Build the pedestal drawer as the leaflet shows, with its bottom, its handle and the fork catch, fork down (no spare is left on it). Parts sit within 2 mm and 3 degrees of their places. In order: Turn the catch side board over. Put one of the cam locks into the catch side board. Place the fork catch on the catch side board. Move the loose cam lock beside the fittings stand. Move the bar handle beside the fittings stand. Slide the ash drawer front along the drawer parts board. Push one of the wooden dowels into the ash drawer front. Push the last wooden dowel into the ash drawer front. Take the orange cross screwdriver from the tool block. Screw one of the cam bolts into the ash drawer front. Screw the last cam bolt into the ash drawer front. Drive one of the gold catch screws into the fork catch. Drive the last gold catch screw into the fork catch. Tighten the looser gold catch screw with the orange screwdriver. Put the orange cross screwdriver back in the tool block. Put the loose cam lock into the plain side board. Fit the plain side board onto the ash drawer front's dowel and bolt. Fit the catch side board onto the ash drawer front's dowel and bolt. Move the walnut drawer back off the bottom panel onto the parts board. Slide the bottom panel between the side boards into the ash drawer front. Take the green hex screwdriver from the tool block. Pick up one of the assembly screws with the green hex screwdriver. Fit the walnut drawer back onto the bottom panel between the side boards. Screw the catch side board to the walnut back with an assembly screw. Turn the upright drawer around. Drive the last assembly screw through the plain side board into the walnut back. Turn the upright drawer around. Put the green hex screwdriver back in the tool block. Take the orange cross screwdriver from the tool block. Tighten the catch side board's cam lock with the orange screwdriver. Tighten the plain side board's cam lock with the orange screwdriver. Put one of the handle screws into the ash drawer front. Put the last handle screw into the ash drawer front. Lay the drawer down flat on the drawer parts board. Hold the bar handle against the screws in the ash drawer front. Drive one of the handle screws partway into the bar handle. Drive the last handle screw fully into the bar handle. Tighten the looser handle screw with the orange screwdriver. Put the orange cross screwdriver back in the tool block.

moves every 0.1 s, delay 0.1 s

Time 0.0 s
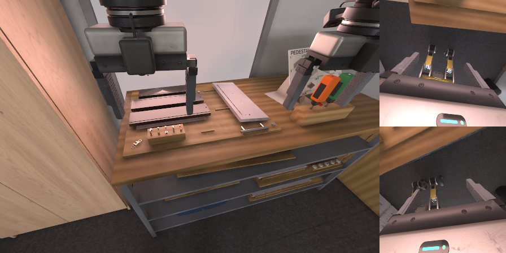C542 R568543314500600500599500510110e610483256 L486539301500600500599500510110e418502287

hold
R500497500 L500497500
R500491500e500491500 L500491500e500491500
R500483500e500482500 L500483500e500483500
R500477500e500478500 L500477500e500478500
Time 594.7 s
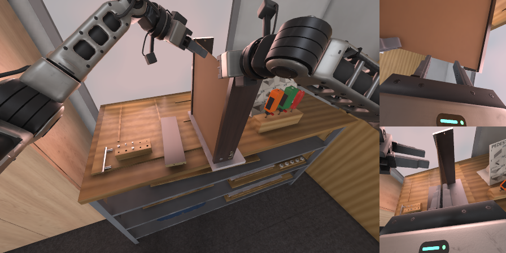C542 R525538352476544586596500527003e603543293 L510531373573554542451500587055e433535298

hold
hold
R499503501
R499504500
hold
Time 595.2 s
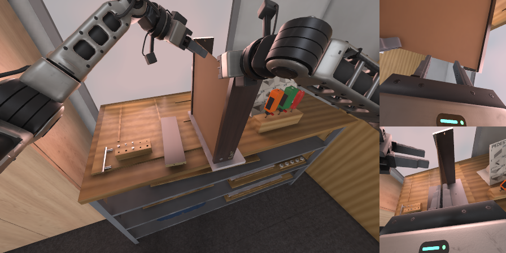C542 R525538352476544586596500527003e603543293 L510531373573554542451500587055e433535298

hold
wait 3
R499504500e502498499
hold
R499505501
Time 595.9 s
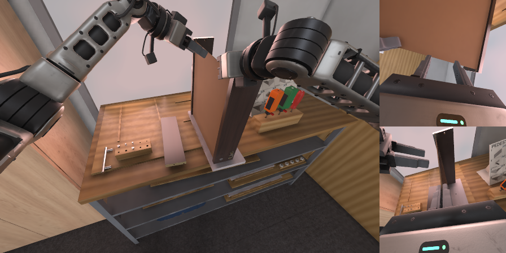C542 R525538351476544586596500527003e603542293 L510531373573554542451500587055e433534298

hold
hold
R500506501
hold
hold
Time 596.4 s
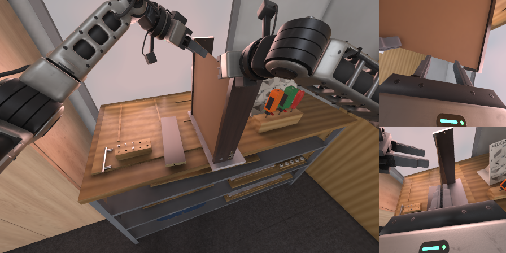C542 R525538352476544586596500527003e604542293 L510531373573554542451500587055e433534298

hold
R499505501
R499504501
R500503501
R500502501
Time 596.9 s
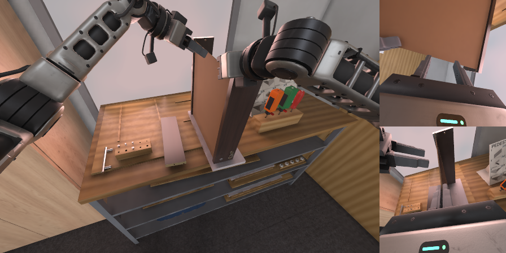C542 R525538351476544586596500527003e603542293 L510531373573554542451500587055e433534298

hold
R499501500
hold
R500502500499500500519
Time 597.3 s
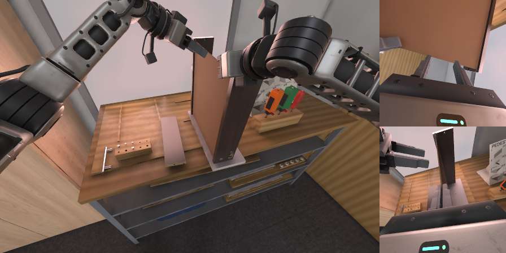C542 R525538352476545586596500527003e603542293 L510531373573554542451500587055e433534298

hold
hold
hold
R501500499500500500500
